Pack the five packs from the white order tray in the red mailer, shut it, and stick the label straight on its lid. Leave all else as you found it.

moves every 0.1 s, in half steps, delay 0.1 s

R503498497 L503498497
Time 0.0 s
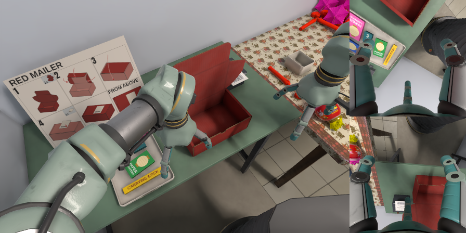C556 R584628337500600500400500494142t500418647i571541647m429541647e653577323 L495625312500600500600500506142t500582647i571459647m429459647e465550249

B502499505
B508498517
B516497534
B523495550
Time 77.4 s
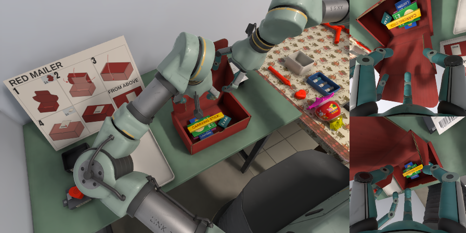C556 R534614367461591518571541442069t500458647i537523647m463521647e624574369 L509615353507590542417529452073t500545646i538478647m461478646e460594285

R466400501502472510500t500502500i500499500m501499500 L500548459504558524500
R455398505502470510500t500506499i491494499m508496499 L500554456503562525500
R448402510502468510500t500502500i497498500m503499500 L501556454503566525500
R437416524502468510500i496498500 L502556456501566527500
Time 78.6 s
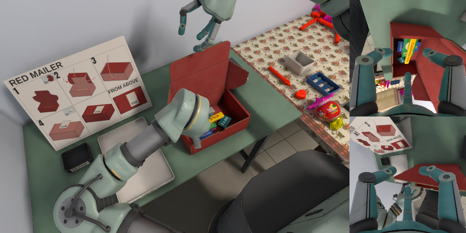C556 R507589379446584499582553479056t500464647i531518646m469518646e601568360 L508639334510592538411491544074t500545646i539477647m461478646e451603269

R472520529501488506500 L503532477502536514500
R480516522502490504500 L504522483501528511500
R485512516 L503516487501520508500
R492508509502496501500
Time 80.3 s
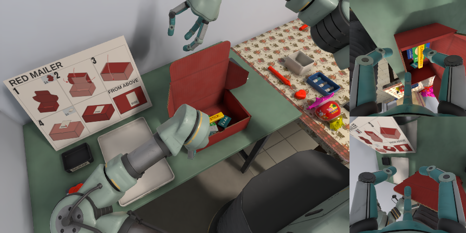C556 R500593386443582494582556488056t500464647i531518646m469518646e591572358 L508646329510593536427482566074t500545646i539477647m461478646e450605265

R506548512496504499500 L494546501
R509540502497504497500 L496538502502504501500
R519522469501502496500
R536508434506500492500 L503512497
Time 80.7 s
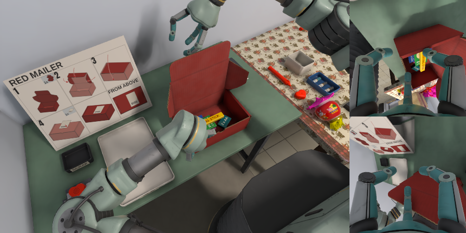C556 R501600388444582494582555485056t500464647i531518646m469518646e593575360 L507651330510592537429480568074t500544646i539477647m461478646e449609264

R546502408508500491500
R551504395508498486500 Lm501499501
R551512395508498483500 Lt500500501
R544522404508496478500
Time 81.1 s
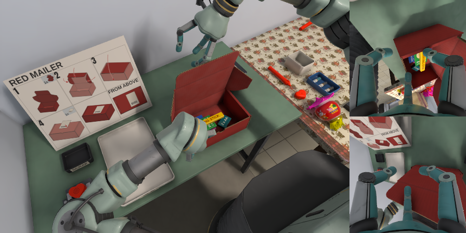C556 R507601375448585497585551488056t500464647i531518646m469518646e602574364 L507652330510592538429480568074t500545646i539477647m460479646e449610263

R534530420507496472500 L501510498496500499500
R523536439506496467500m499501501 Lm502498501
R512538456507496462500
R505542471507496459500m496503501 Lt500501501m502498501
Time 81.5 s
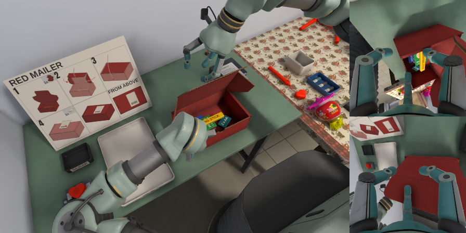C556 R512604364458591500591542491054t500464647i531518646m472516646e604570363 L507651330510592538430480568074t500545646i539477647m460478646e449610263

R499544482507498457500m495504501
R496546492504498457500m494504501 Lm502497501
R494548498501498460500
R493550502499498463500m492506502 Lm502497500
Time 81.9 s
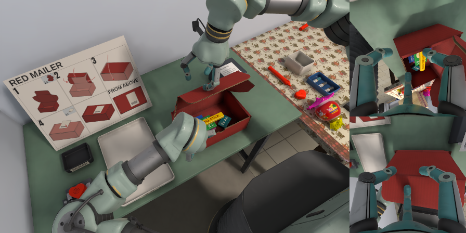C556 R513611360482598502598518493053t500464647i531518646m472515645e595566357 L507651330510592538430480568074t500545647i539477647m460478647e449610263

R492550507498498470500m492507503 L503512500
R491546511502498481500
R493542512506500489500t500507500i496497501m501501503
R494536513511500499500t500506499i496497500m503499501 Lt500502500m503497500
